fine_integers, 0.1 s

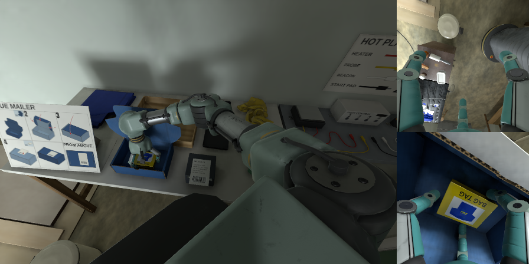R 561 -110 29, 0 0 -100, 74 68 0, 98, tips 0 -57 146, 50 29 147, -50 27 147. L 385 454 357, 0 0 -100, 0 -100 0, 142, tips 0 82 147, 71 -41 147, -71 -41 147. Base. Head -38 49. Camera 88 -46 690, 52 -40 -75, -61 -79 0
56099,-10963,2854,12649,28720,54,9816,0,-5660,14641,5026,2881,14670,-4961,2746,14664,38508,45439,35716,31390,-2,-30,14210,0,8201,14657,7109,-4105,14653,-7109,-4103,14653,0,0,0,-6565,8524

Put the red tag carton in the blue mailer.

56135,-11013,3302,12654,28722,59,9948,0,-5744,14641,4994,2894,14667,-5085,2823,14654,38517,45423,35719,31399,-2,-12,14210,0,8201,14657,7109,-4105,14653,-7109,-4103,14653,15,3,5,-6557,8523
